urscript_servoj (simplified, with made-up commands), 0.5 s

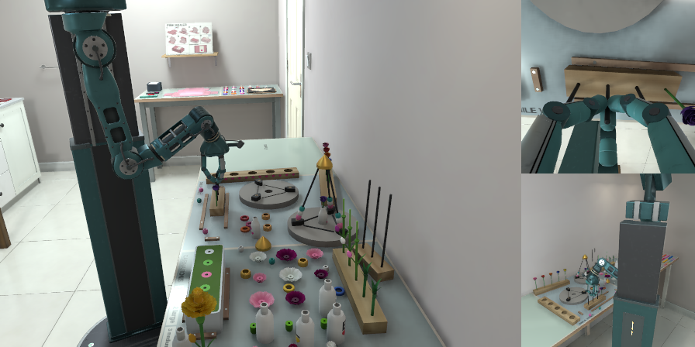R joints -88 0 121 26 -90 144, 43 330 93, 0 0 -100, 67 -74 0, 2, tips 0 -10 152, 7 4 152, -8 5 152. Torso joints 724. Base. Camera 1307 -66 620, -85 38 -36, 42 91 -3
servoj([-1.5363, 0.0037, 2.1159, 0.4596, -1.5752, 2.5065])
rq_move(251)
set_thumb([0.000, -0.010, 0.152])
set_index([0.007, 0.004, 0.152])
set_middle([-0.008, 0.005, 0.152])
set_torso([0.724])
set_base([0.000, 0.000, 0.0000])

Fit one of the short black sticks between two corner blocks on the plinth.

servoj([-1.3776, 0.0697, 2.1144, 0.7210, -1.6217, 2.4014])
rq_move(255)
set_thumb([0.000, -0.008, 0.151])
set_index([0.003, 0.002, 0.151])
set_middle([-0.005, 0.003, 0.151])
set_base([0.000, 0.000, 0.0002])
